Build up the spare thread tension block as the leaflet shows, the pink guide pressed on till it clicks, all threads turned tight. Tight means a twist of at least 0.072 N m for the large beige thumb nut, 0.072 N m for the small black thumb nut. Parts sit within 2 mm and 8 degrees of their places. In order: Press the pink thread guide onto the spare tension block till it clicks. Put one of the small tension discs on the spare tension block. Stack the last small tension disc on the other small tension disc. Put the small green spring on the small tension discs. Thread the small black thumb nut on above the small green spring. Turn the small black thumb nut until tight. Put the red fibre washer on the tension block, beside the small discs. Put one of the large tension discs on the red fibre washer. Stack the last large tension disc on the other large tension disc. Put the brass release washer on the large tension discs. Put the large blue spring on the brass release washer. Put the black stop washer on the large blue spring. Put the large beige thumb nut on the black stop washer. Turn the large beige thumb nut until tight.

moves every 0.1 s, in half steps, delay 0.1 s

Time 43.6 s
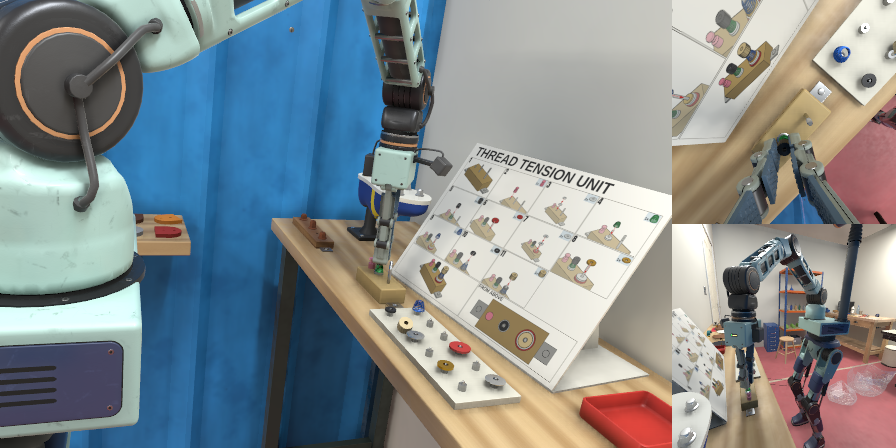C515 R531577483500600500445500416015e498464413

R497502501500612500500
R496502499502608501500
R497502501501610503500
R496502499499608502500
R494502501499610502500e467502521
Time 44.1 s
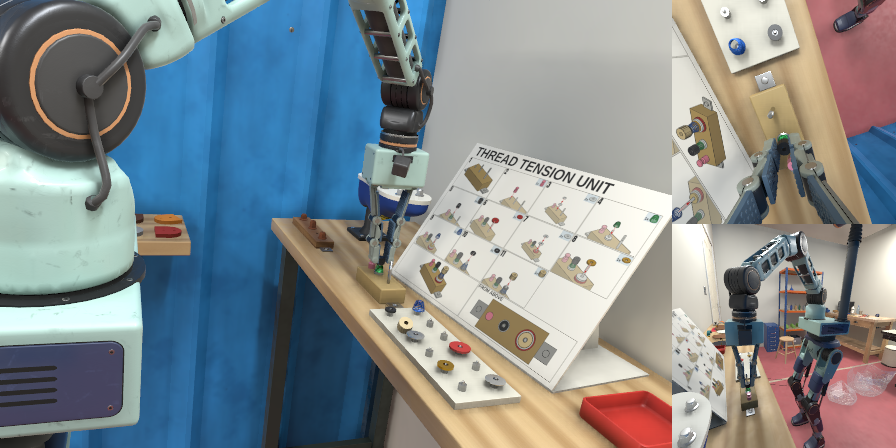C515 R531577483500600500400500495014e491462417

R494502501501610503500
R494502501501608503500
R494502501501608503500
R493502503499608502500
R493502503501608503500
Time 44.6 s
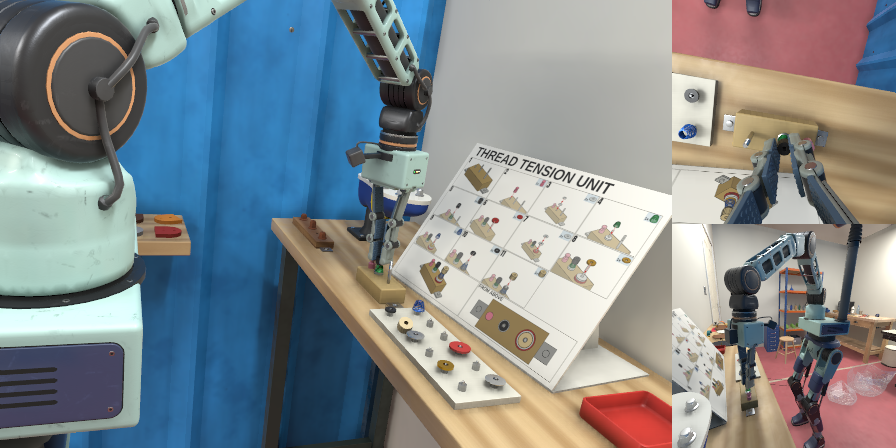C515 R530577483500600500446500584014e483463422

R493502503501608503500
R493502503501608503500
R492502505501610503500
R494502506501610503500
R494502506501608503500e471514519
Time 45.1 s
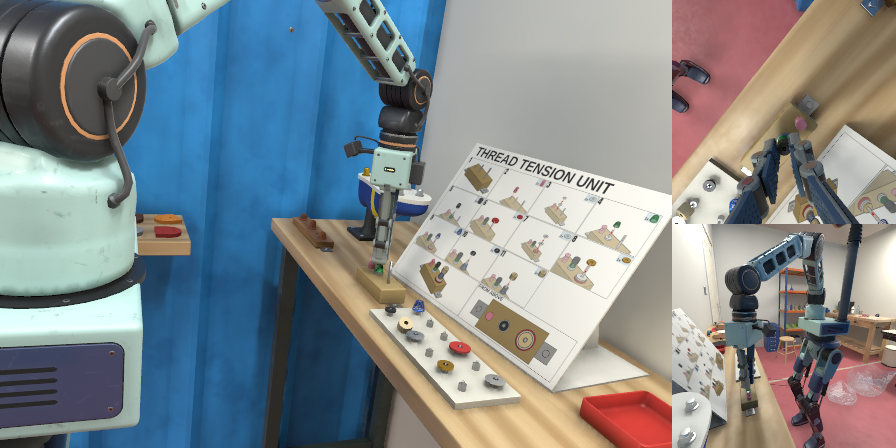C515 R531577483500600500546500589014e477465426

R494502506501606503500
R494502506502610501500
R494502506502608501500
R494502506501610503500
R495502504501610503500
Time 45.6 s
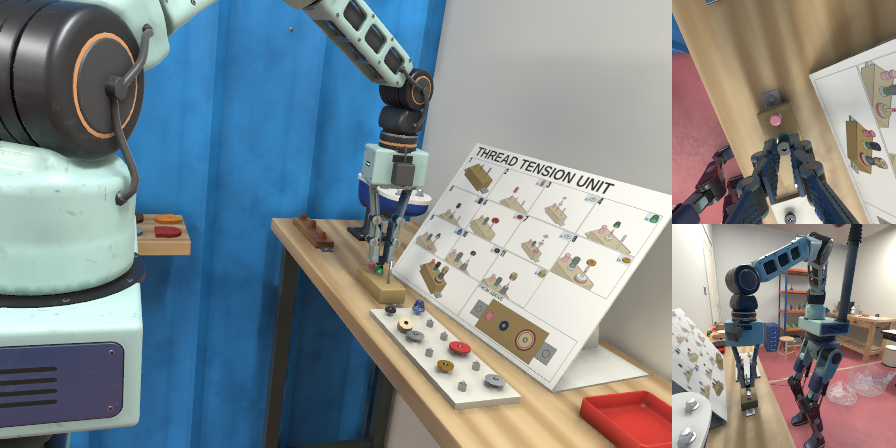C515 R531577483500600500600500506014e471469430

R495502504501610503500
R495502504501600503500
R495502504502560501500
R494502506500520500500
hold
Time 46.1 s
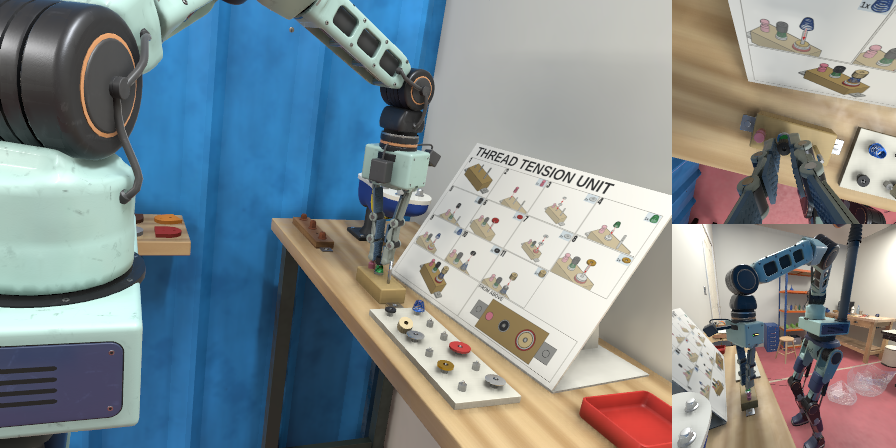C515 R531577483501600500574499432014e467472432

hold
R495502504502498501516
hold
hold
R500502500
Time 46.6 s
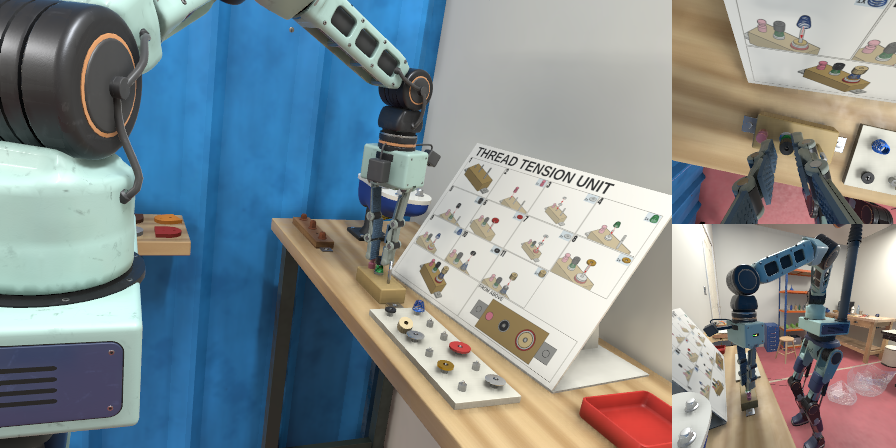C515 R530577484501600500573500432030e467472432

R500500500499492502500
R500500500500454500500
R500500500501412498500e510490492
R498500499501394498500
R498500499498392499500
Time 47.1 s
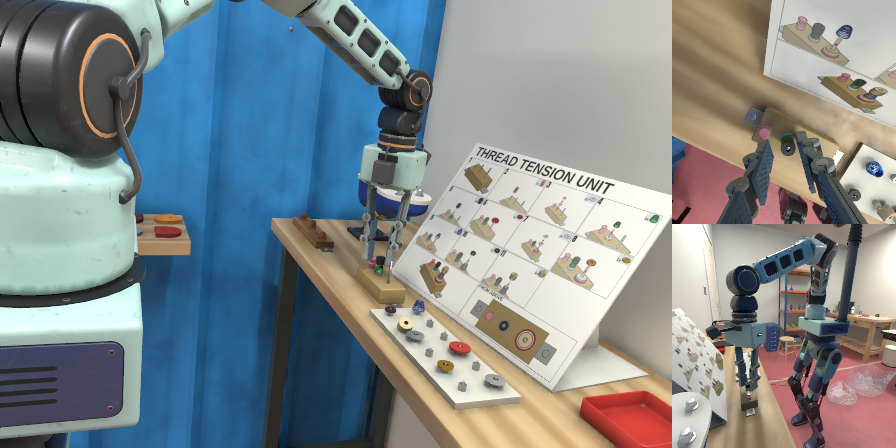C515 R530577484500600500596500471030e469470431

R498500499498390499500
R500498500501392498500
R500498500501390498500
R499500497500392500500
R501500498500390500500
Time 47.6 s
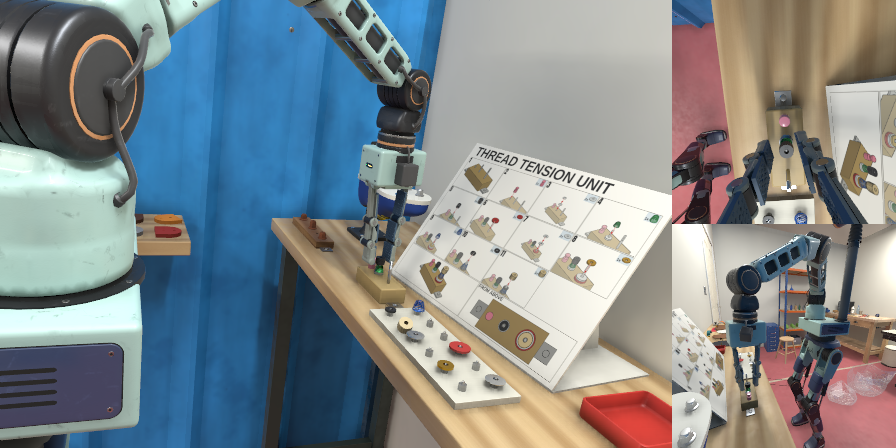C515 R530577483500600500573500568030e476466426

R501500498498392499500
R500500500498392499500
R500500500500390500500
R501498498501392498500
R501500498501392498500
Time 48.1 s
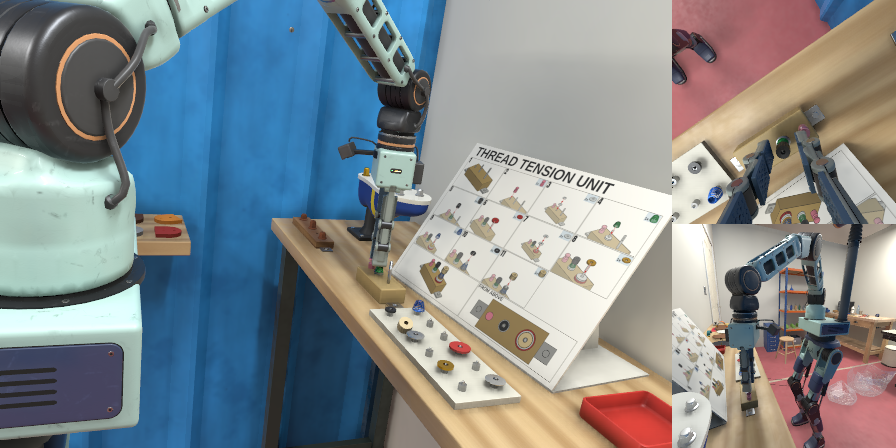C515 R530577483500600500479500598030e482463422

R499500497500390500500e520496487
R503500499498390499500
R502500501498390499500
R500500500500390500500
R501500498500392500500
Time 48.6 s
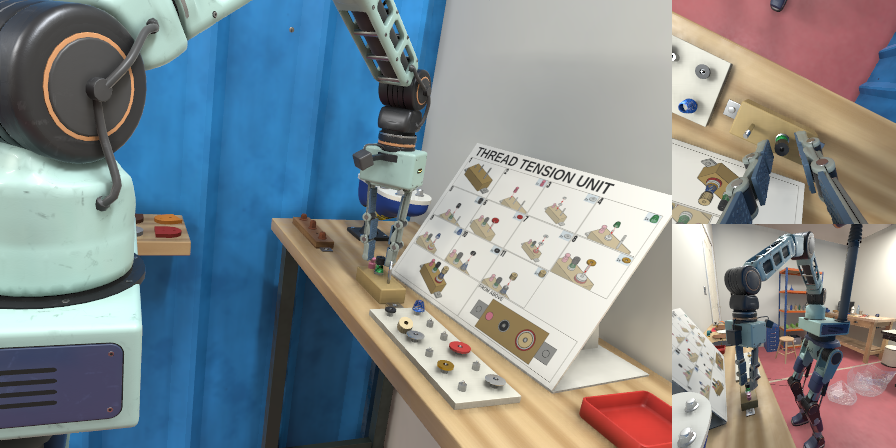C515 R530577483500600500405500530030e489463418

R501500498501392498500
R500500500499392497500
R502500501498392499500
R502500501500392500500
R501500498500390500500
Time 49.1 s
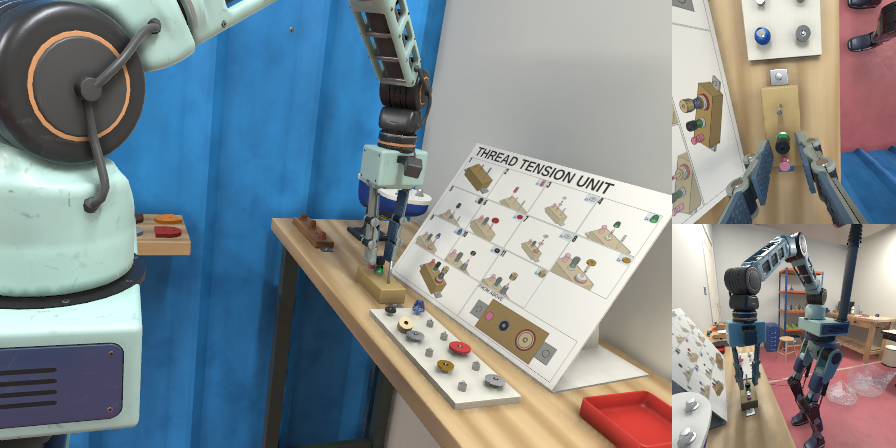C515 R530577483500600500425500433030e496464414

R500500500498390499500
R499502502498390499500
R500502500500392500500
R501500498500392500500
R500500500500390500500
